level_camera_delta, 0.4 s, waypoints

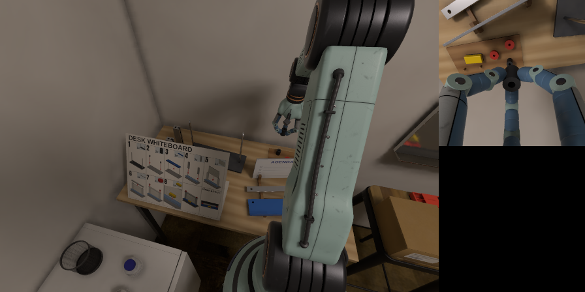R 263 546 568, 1 100 1, -58 0 82, 17, tips 0 -17 146, 14 8 146, -14 8 146. Base. Camera 805, 0 75 66, 100 0 0

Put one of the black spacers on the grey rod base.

R362469512500507501485t500505498i493496496m507496496 B500500500
